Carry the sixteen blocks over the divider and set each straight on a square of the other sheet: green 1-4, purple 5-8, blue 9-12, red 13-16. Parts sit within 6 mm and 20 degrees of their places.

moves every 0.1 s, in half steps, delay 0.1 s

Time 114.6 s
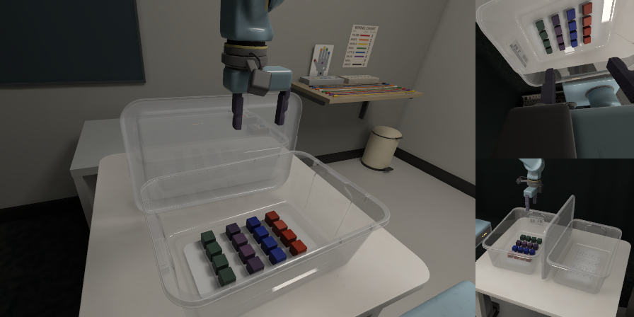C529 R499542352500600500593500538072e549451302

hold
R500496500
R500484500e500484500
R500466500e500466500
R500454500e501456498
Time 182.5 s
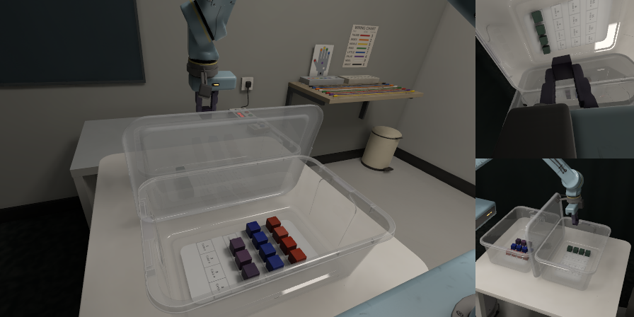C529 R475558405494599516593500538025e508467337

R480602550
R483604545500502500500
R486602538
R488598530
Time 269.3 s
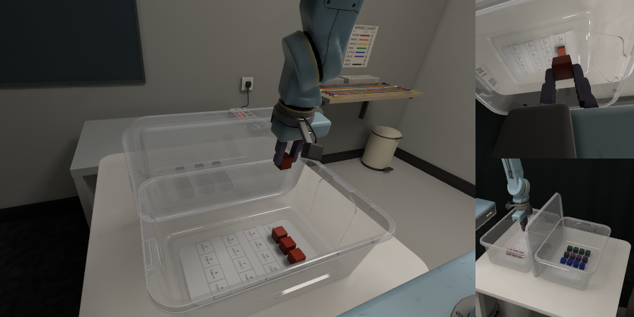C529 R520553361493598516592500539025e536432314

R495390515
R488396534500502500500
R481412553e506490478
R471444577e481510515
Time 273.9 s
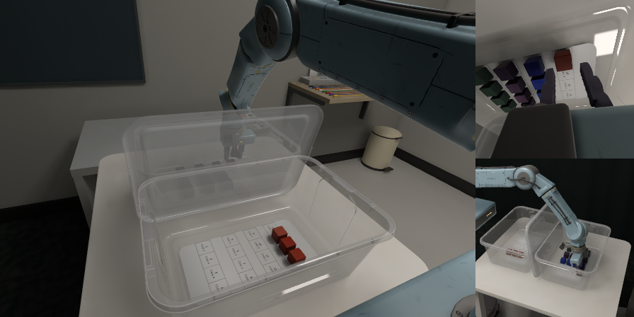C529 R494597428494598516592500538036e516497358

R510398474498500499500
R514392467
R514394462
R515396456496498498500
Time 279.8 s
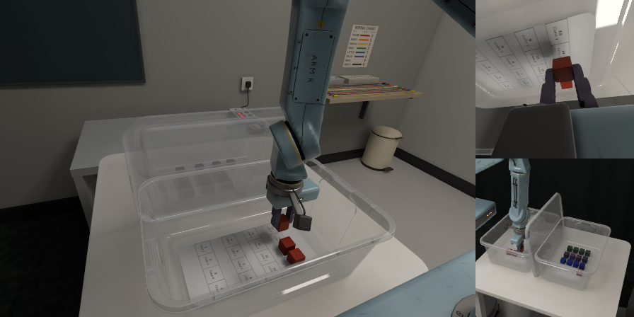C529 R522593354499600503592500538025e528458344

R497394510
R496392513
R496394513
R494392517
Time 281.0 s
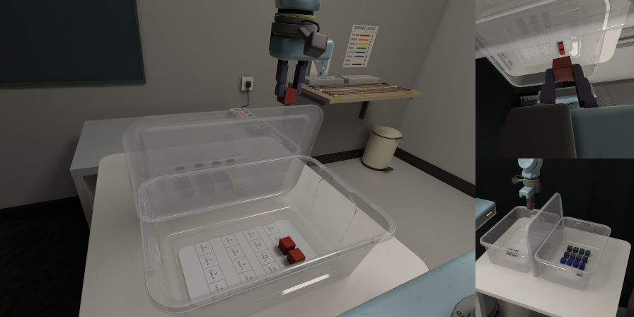C529 R516528372499600502592500538025e535430309

R463528595
R466554588502502501500
R470568581
R471580577
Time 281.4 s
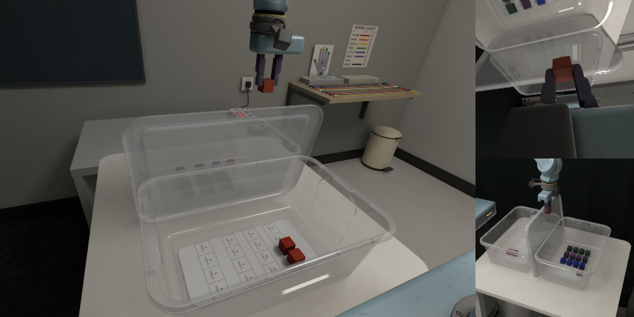C529 R508535392499600502593500538025e526443326

R472586571
R476590564
R478594560
R480598555
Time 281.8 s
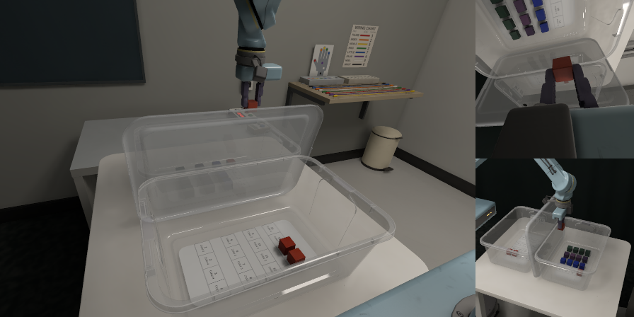C529 R503553406499600502593500538025e520460340

R483600549
R485604544
R485604540
R486600533e483592534
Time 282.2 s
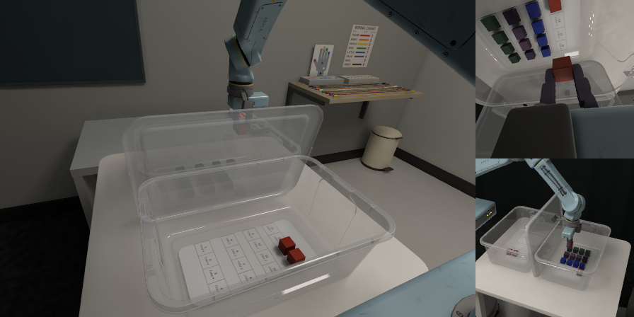C529 R499574417499600502593500538025e517480352

R491598527
R495582515
R499564506
R499540502
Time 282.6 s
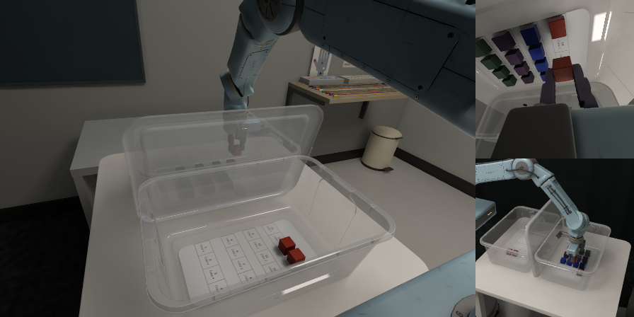C529 R497592422499600502593500538025e515495357

R500522500
R500510500
hold
hold
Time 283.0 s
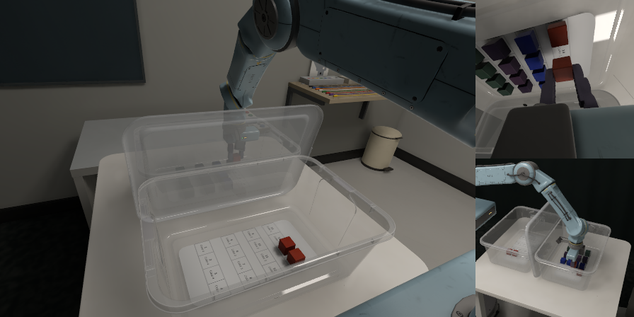C529 R497597422499600503593500538025e515497357

hold
hold
R500514500
R501528498
R501538498
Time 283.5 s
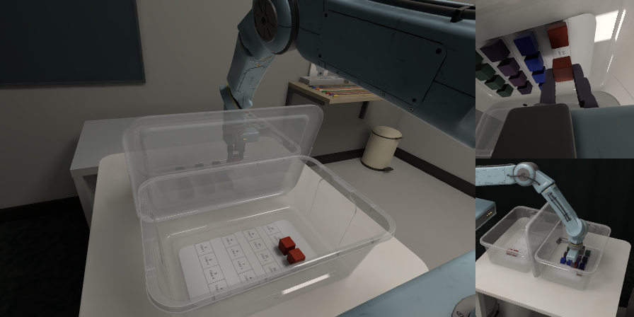C529 R497600422499600503593500538025e515499358

R501538498502500501500
R500530500
R500518500
R500508500
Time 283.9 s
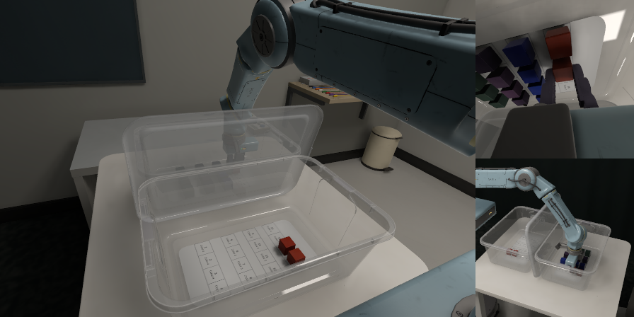C529 R497606422499600504593500538025e515504359

R500504500500500500511
hold
hold
hold
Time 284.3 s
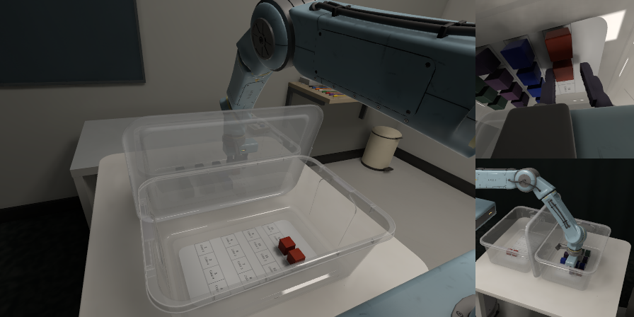C529 R497606422499600504593500538036e515504359

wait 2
R500488500
R498474499
R497450496
R499432493
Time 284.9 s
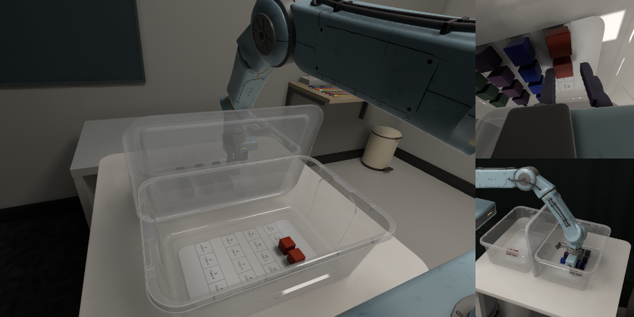C529 R497603421499600504593500538036e515500358

R502410487
R508400479
R510392474498500499500
R511392468
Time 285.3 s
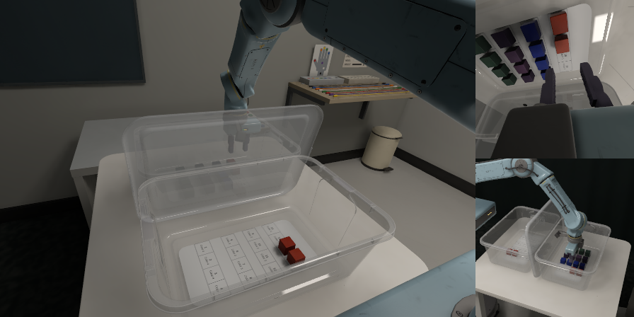C529 R498583418499600504593500538036e516481352

R513396464496498498500
R516396459
R519402451496500498500
R520408445496500498500e513422442
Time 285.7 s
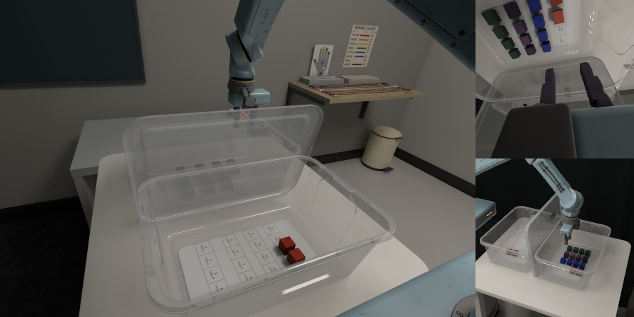C529 R501560410499600502592500538036e519462341

R523412438496498498500
R525418430495498497500
R530426424
R533434418495500497500
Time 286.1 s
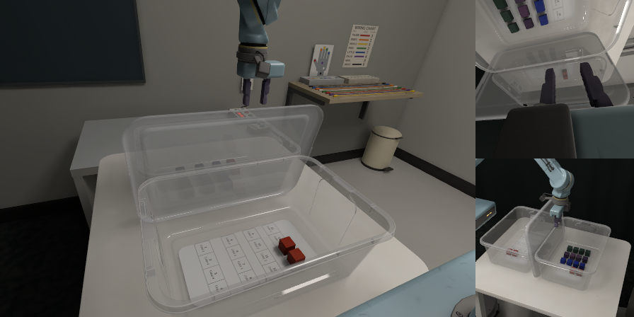C529 R506541395500600500592500539036e525445327

R535448410495498497500
R536466407495498497500
R538498403493498497500
R536534407
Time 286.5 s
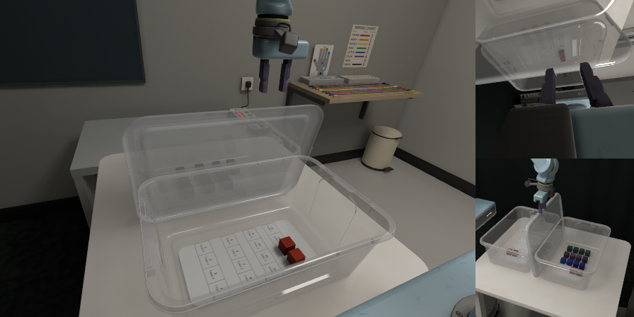C529 R514532376501600497592500540036e532433313

R528566425495500497500
R522586435495500497500
R520596450
R516600457496498498500
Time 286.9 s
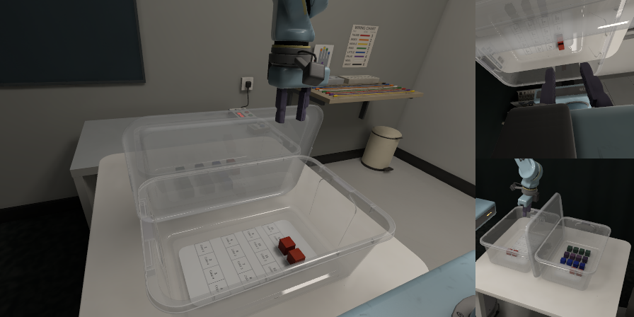C529 R520547360503600493592500540036e531434314

R515602460
R514604462496500498500
R515604465
R513602469
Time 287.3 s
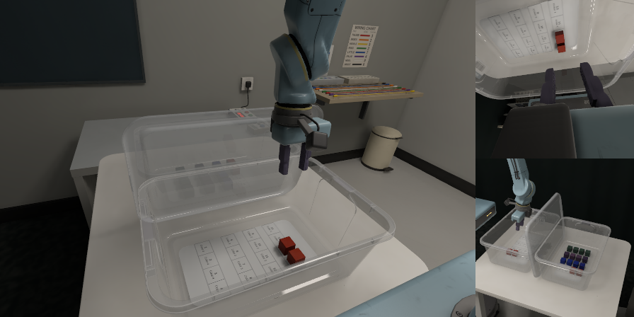C529 R523570351504599490591500541036e525445328

R509600473
R506594478
R503576488500500500500
R503558495
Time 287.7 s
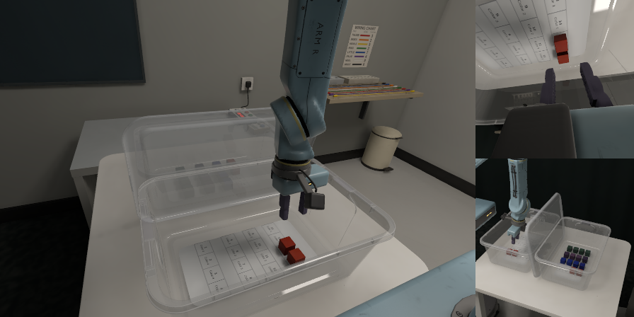C529 R525593346505599490591500541036e524461343

R501536498
R500518500
R500508500
R500504500
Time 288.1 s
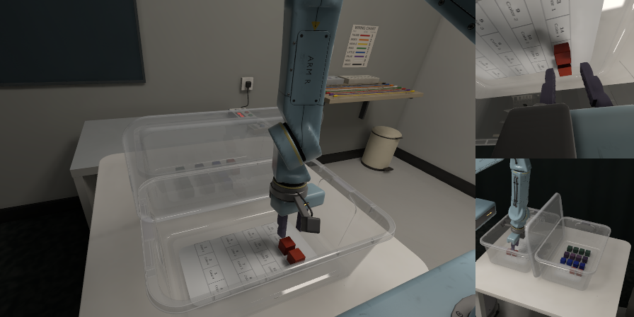C529 R525598346504599490591500541036e524466347

hold
hold
hold
R500512500
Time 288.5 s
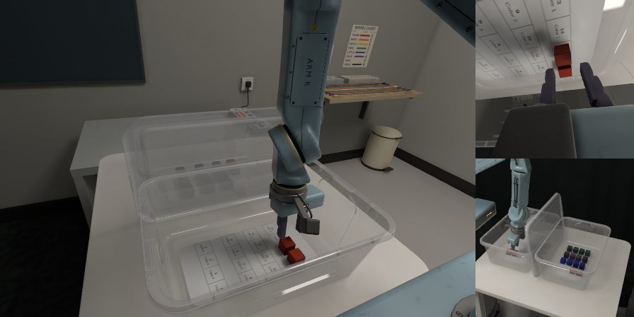C529 R525598346504599490591500541036e524466347

R498524499
R498534499500502500500
R498534499
R500528500
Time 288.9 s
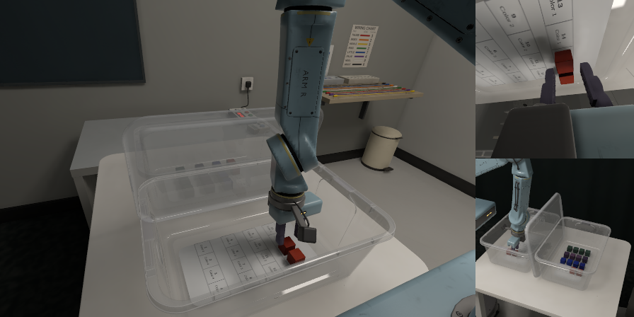C529 R525605346504599490592500540036e523472351

R504518502
R504508500
hold
hold
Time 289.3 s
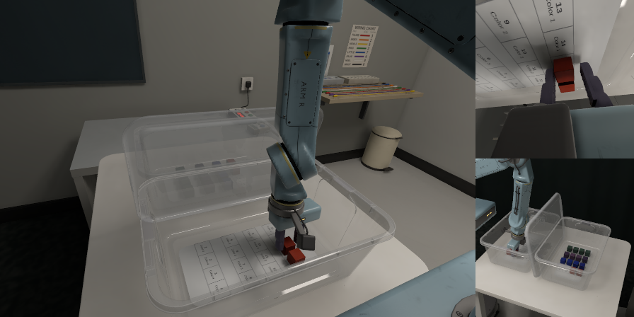C529 R525607346504599490592500540036e524475353

hold
R500500500500500500464
hold
hold
hold
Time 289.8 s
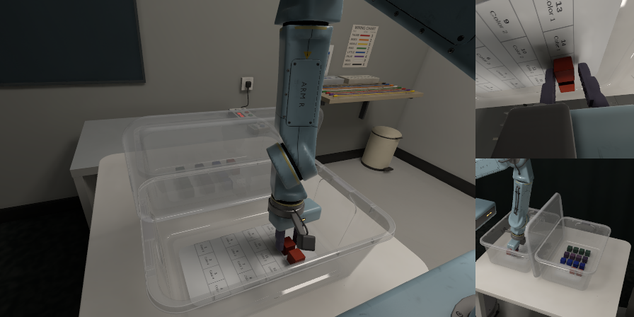C529 R525607346504599490592500540026e524475353

hold
hold
hold
hold
R500490500
